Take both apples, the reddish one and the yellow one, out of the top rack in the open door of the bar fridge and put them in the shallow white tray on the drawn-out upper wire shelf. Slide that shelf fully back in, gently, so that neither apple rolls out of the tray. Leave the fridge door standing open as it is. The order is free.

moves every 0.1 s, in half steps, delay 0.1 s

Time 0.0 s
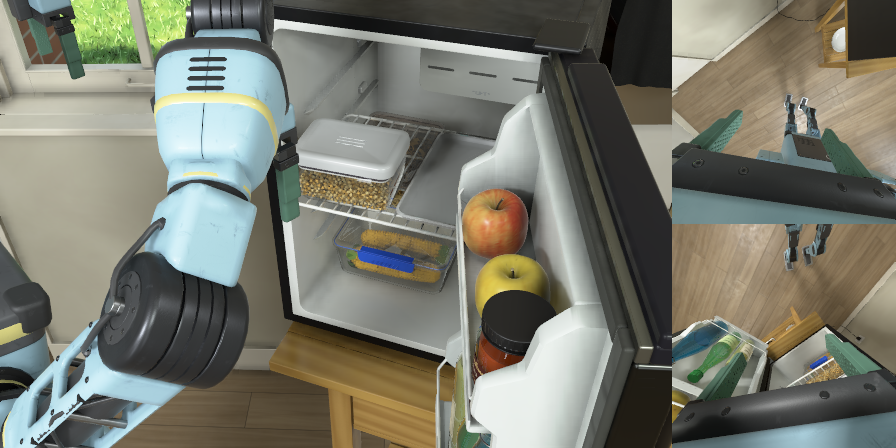C539 R470628413500600500435500576110e460610347 L384628505500600501565501424110e316610509

hold
R503500499501506498500
R506500496503516497500
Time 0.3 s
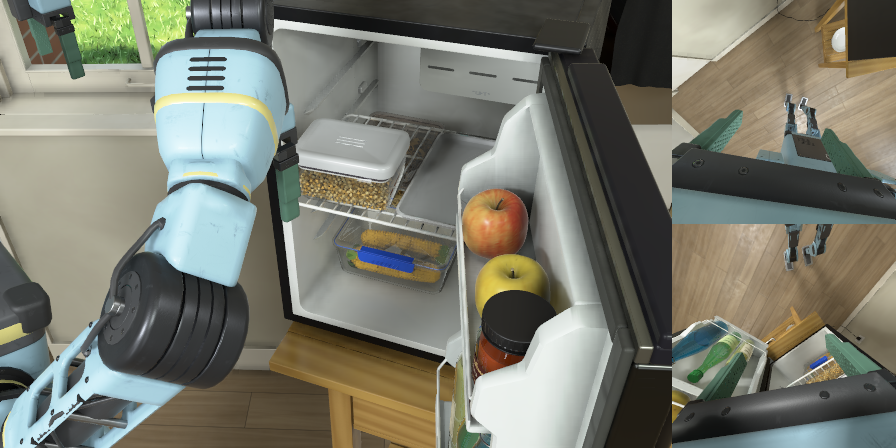C539 R470628413500600500436500577110e460610347 L384628505500600501565501424110e316610509

R513500490507532494500
R521498487510550491496
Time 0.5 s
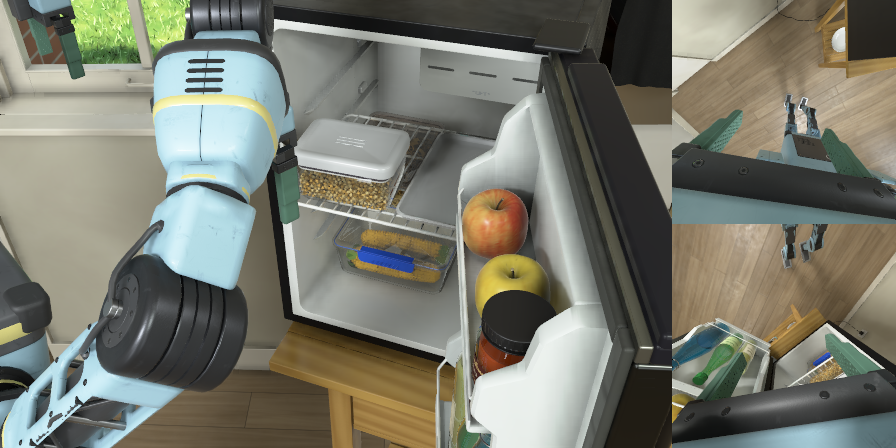C539 R472628412503600502445500584110e460610345 L384628505500600501565501424110e316610509

R527498483514566488500
R533498479519580486496
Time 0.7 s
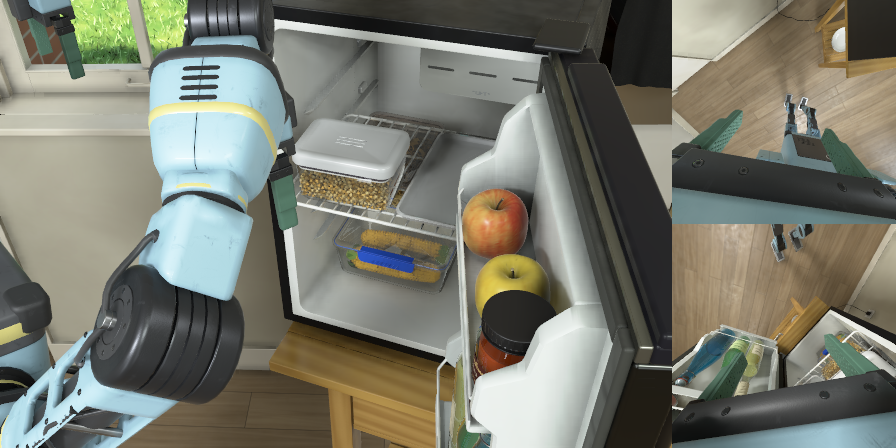C539 R475628411508600506467497594106e459610341 L384628505500600501565501424110e316610509

R533498477521584487500e505518461
R534498475524586489500e512522466
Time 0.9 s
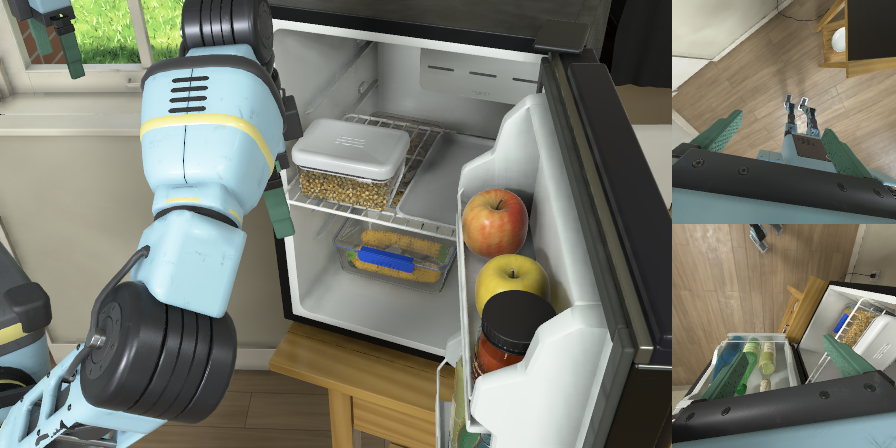C539 R478627408516598510498490599104e459612337 L384628505500600501565501424110e316610509

R536498476526584489500e513524469
R536494476529584488496e511522470
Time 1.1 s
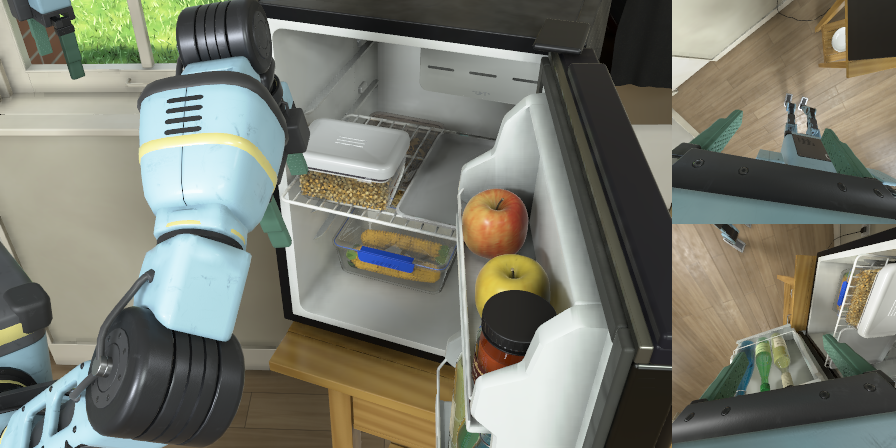C539 R482627405524596513528480594104e460614333 L384627505500600501565501424110e316610508

R536498476530584491500e515526476
R534498475532582490500e512524477
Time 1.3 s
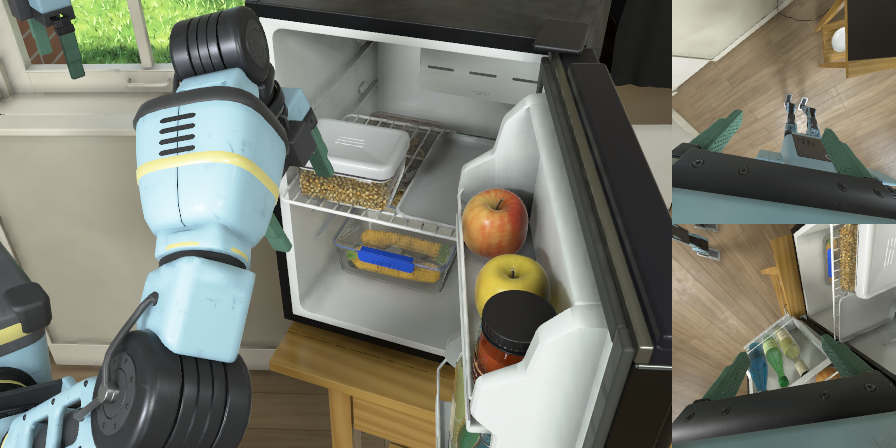C539 R486627403532594515555469577100e462617330 L384627505500600501565501424110e316610508

R534498475532580490500e506522474
R535496473537580489496e507522477
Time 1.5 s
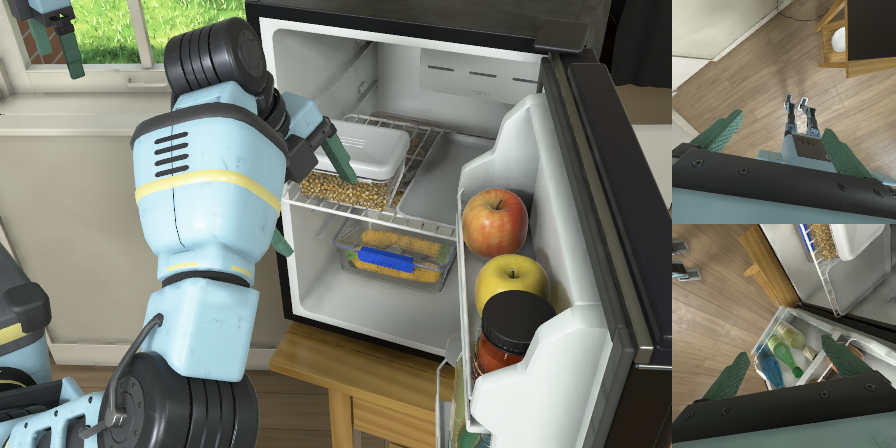C539 R490627400540590516574458553100e463620328 L384628505500600501565501424110e316610509

R535494473539578490500e508522480
R535496473541578489500e510522482
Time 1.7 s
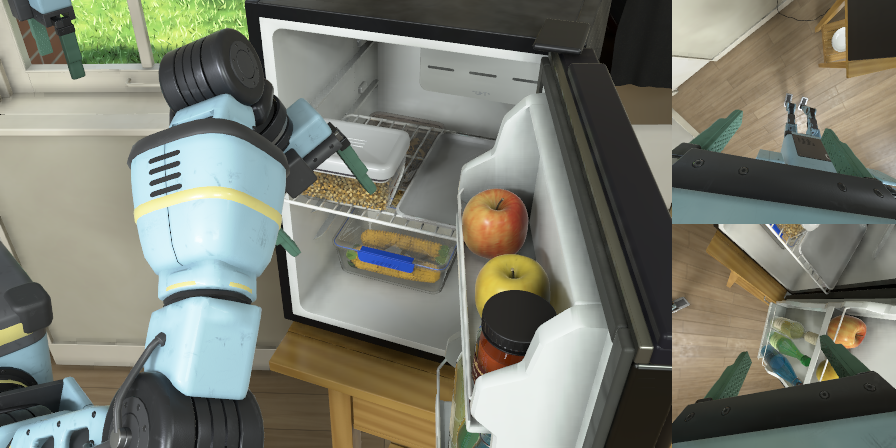C539 R494626397548586516583449522096e464622325 L384627505500600501565501424110e316610508

R535496473542576487500e511524485
R535496473545574486496e505520483
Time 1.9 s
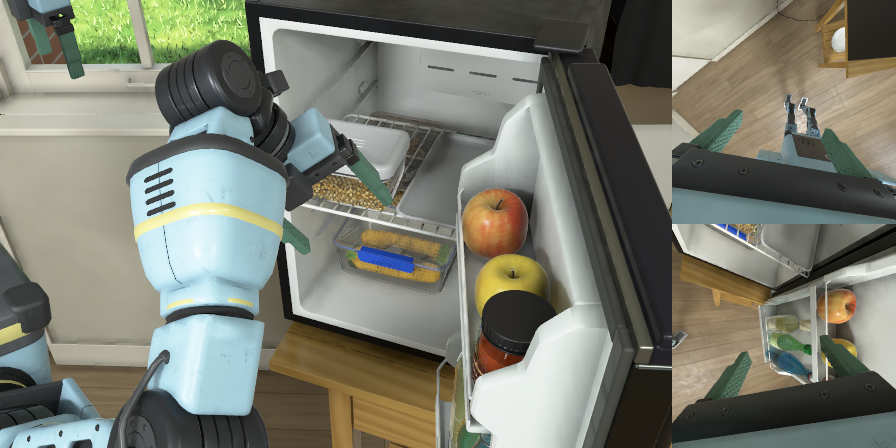C539 R498626394557581514582444489096e465625323 L384627505500600501565501424110e316610508

R535496473547570487500
R534494471547570485500e508522486
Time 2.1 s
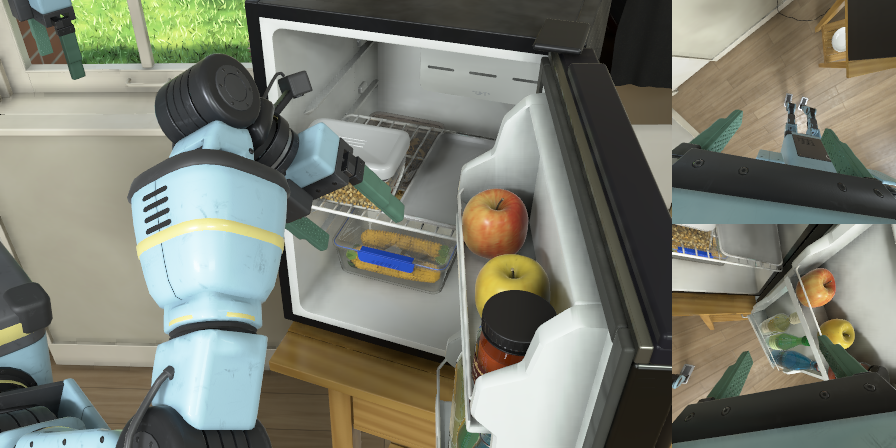C539 R502625391564576511572445459092e465627321 L384628505500600501565501424110e316610509

R534494471550568484500e512524492
R534496471551566482496e506518490
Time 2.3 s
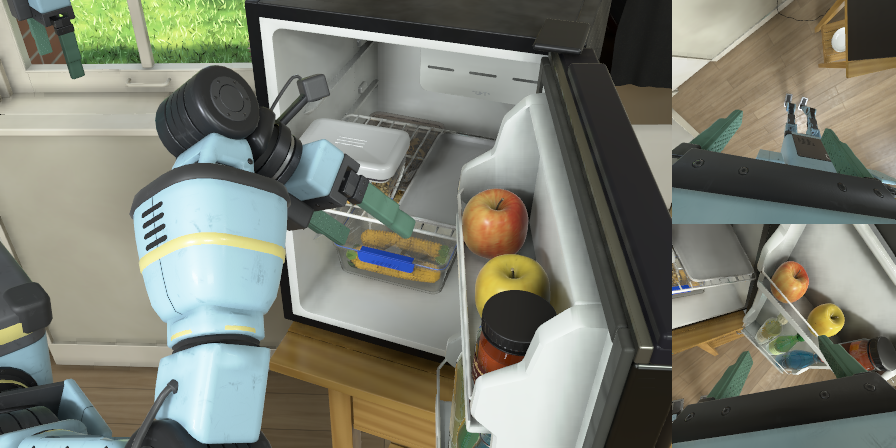C539 R505624388571570507555451432092e466629320 L384627505500600501565501424110e316610508

R533496473552562480500
R534494471555560477500
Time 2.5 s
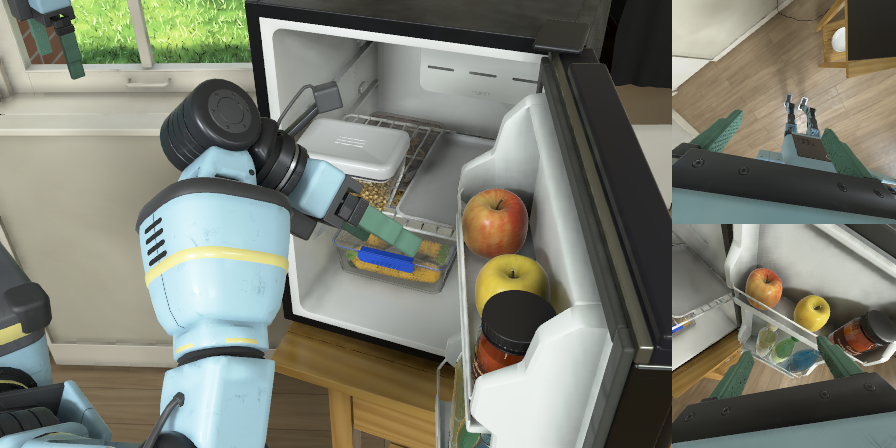C539 R509624385577563503533463413088e467631319 L384627505500600501565501424110e316610508

R531496472552556479500
R525496476547548481500
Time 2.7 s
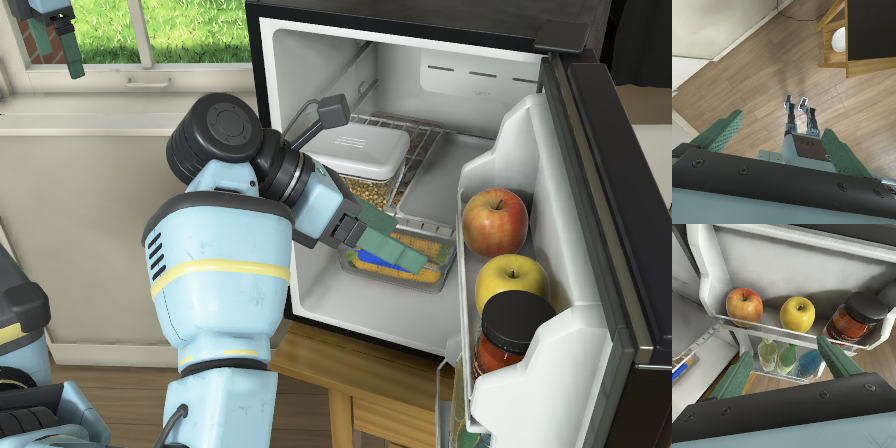C539 R512624382582557497511480403088e467633318 L384628505500600501565501424110e316610508

R520496482535536484500
R514496488522522488497
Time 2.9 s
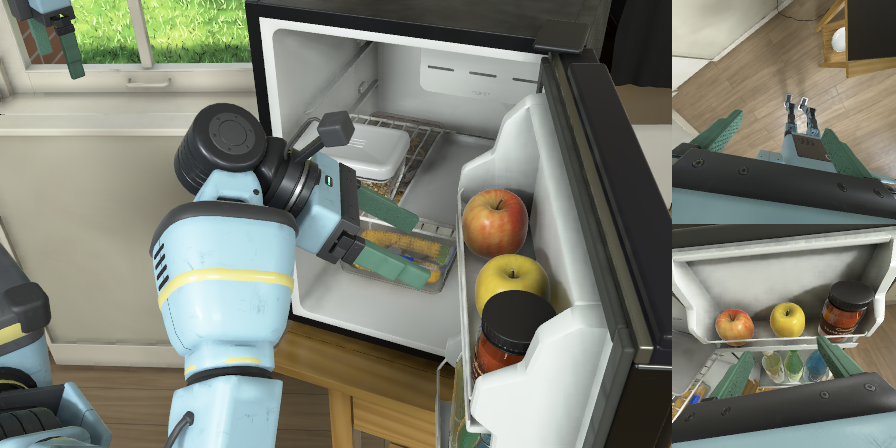C539 R515623380585552493496494400088e468634318 L384628505500600501565501424110e316610508

R507498494514512493497
R502500496
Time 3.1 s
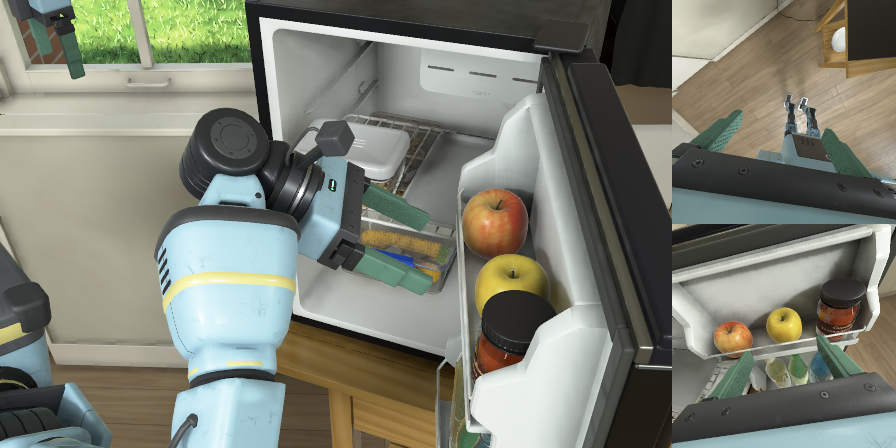C539 R515623379586550492491500400085e468635318 L384628505500600501565501424110e316610508

hold
hold
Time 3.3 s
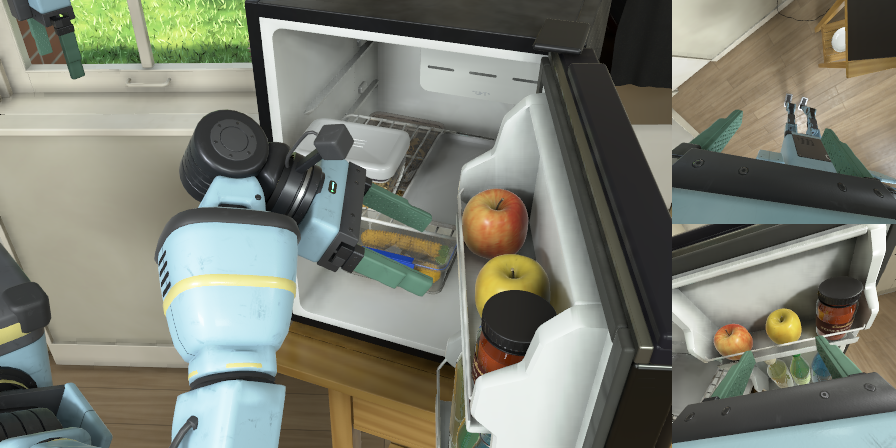C539 R516623379586550492490500400085e468635317 L384628505500600501565501424110e316610508

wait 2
R515510500
R533522499
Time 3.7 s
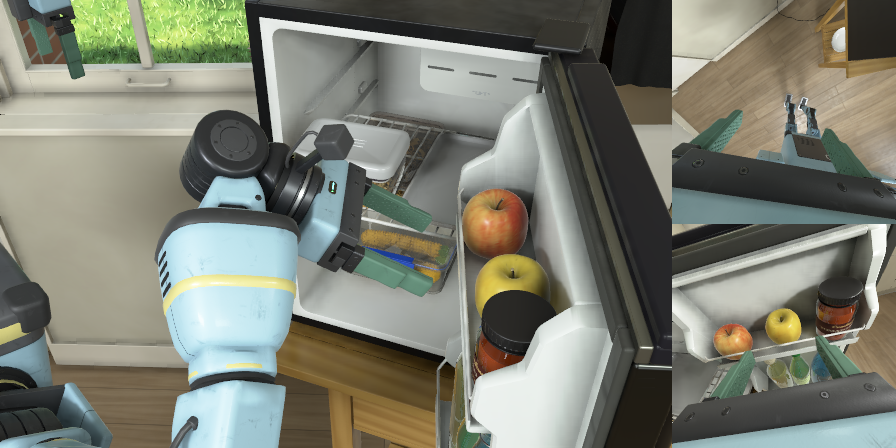C539 R516623379586550492490500400085e468635317 L384628505500600501565501424110e316610508

R550532495
R554532495
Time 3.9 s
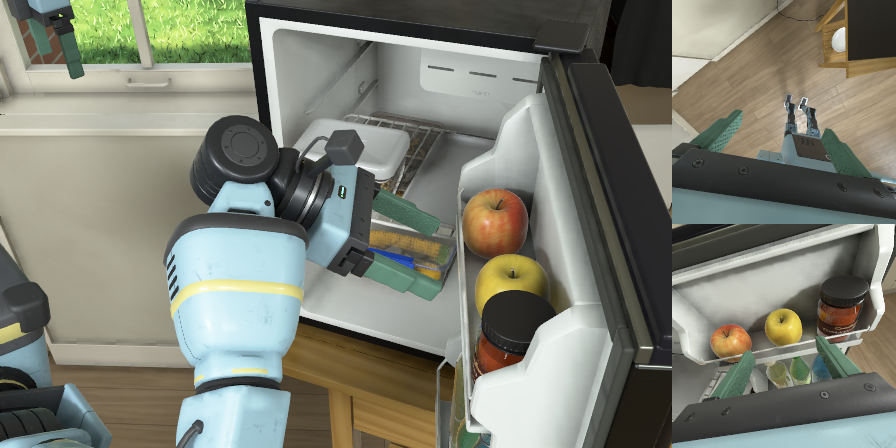C539 R520626379586550492490500400085e469638317 L384628505500600501565501424110e316610508

R552532496
R545528495
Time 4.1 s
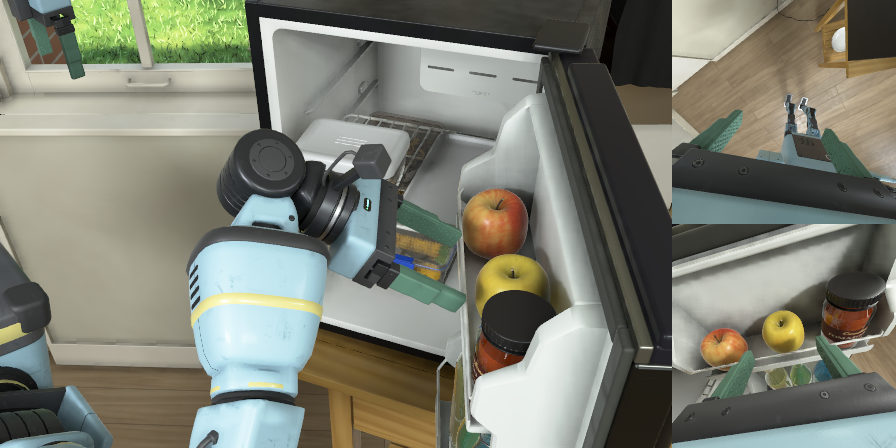C539 R526630378586550492490500400085e470640316 L384628505500600501565501424110e316610508

R541524495e500510494
R541524495
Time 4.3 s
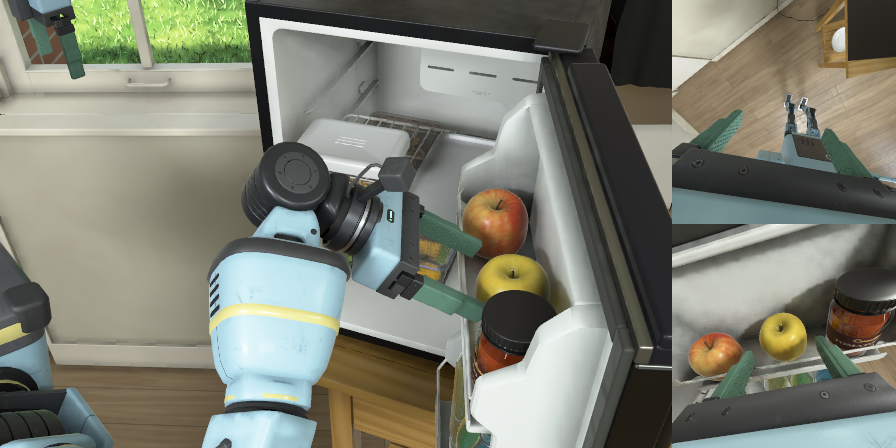C539 R531633377586550492490500400085e470642316 L384628505500600501565501424110e316610508

R541522495
R540524497
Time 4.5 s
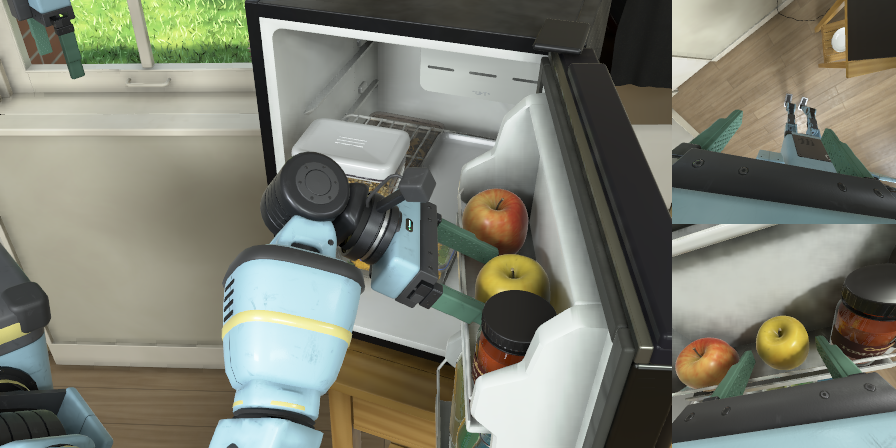C539 R536635377586550492490500400085e471643315 L384627505500600501565501424110e316610508

R533518499
R525514497
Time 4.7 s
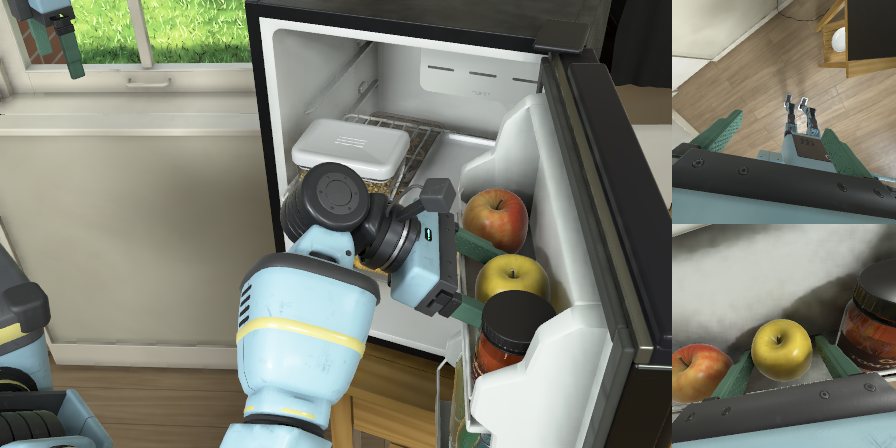C539 R540638377586550492490500400085e471644316 L384628505500600501565501424110e316610508

R512508498
hold
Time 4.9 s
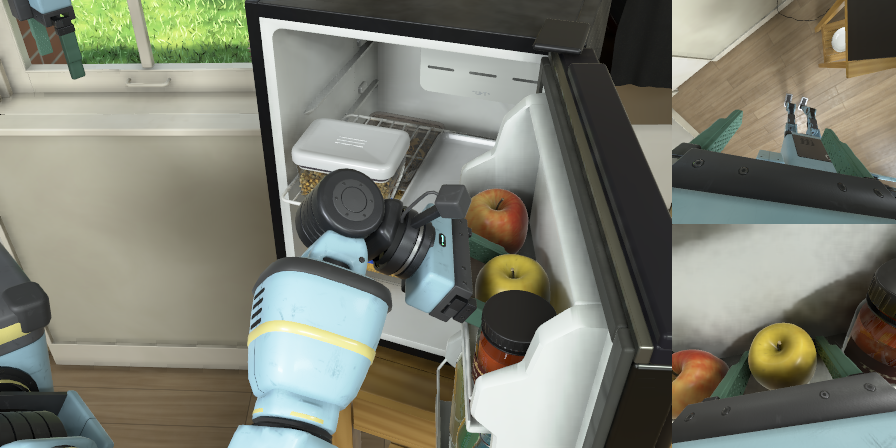C539 R542639376586550492490500400085e471644316 L384628505500600501565501424110e316610508

hold
R500500500500500500493
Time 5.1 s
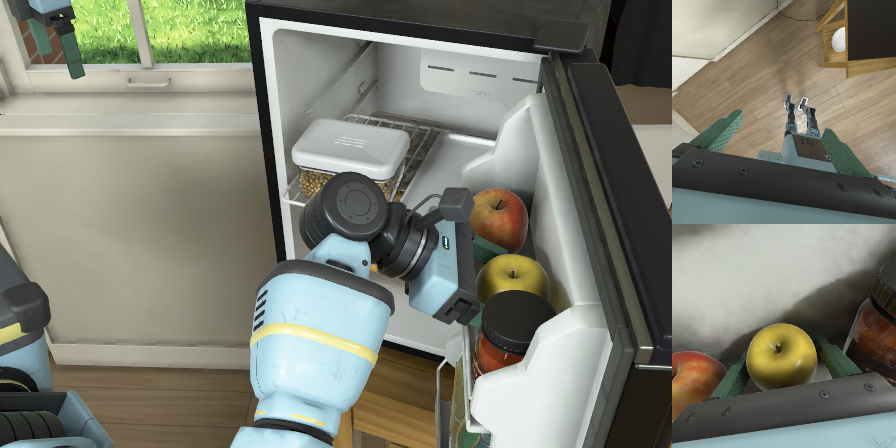C539 R542639376586550492490500400085e471644315 L384628505500600501565501424110e316610508

hold
R500500500500500500493
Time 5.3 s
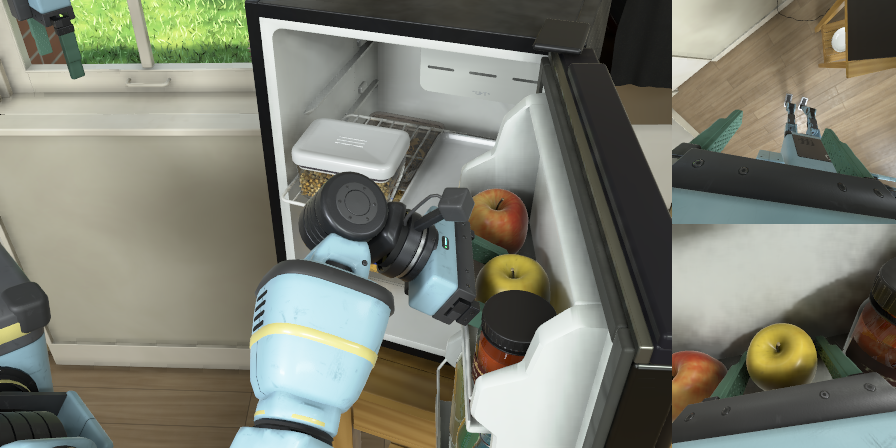C539 R542639376586550492490500400078e471644315 L384628505500600501565501424110e316610508

hold
R500500500500500500493
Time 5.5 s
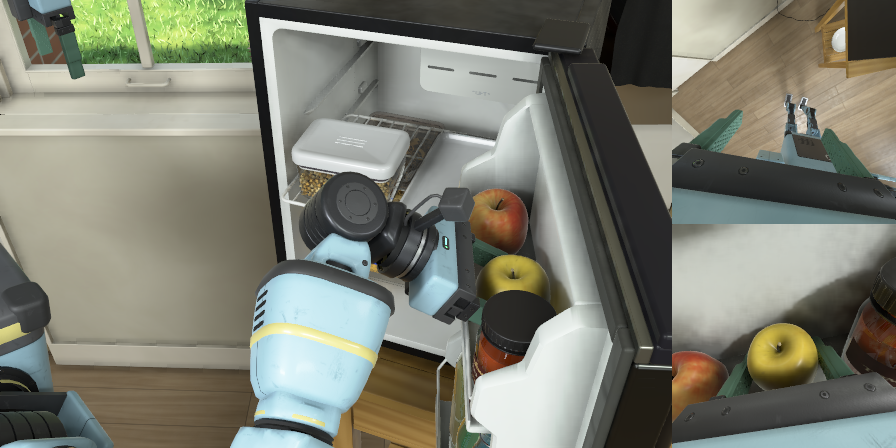C539 R542639376586550492490500400074e471644315 L384628505500600501565501424110e316610508

hold
R500498500
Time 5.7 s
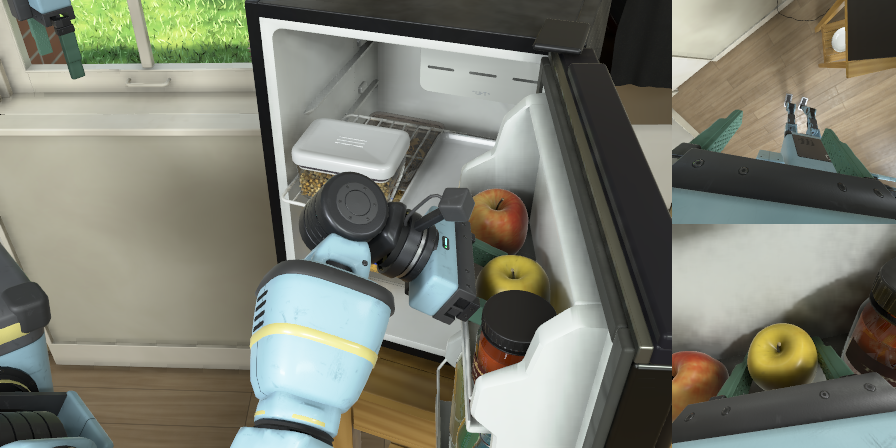C539 R542639376586550492490500400074e471644315 L384628505500600501565501424110e316610508

R497486501
R497470501
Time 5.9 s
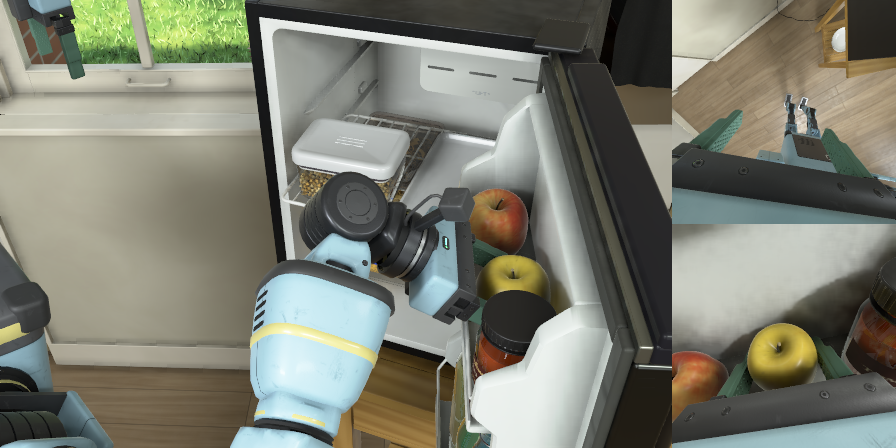C539 R542638376586550492490500400074e471644316 L384628505500600501565501424110e316610508

R493454501
R490446502
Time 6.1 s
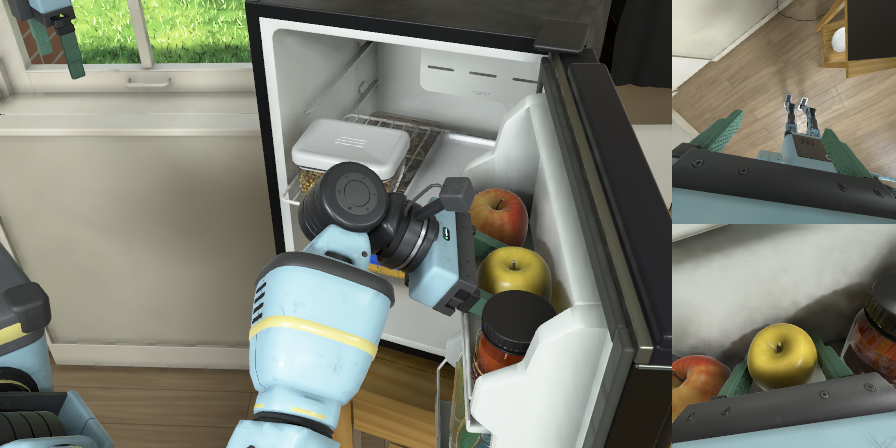C539 R542634376586550492490500400074e471642317 L384628505500600501565501424110e316610508

R487448501
R487462501
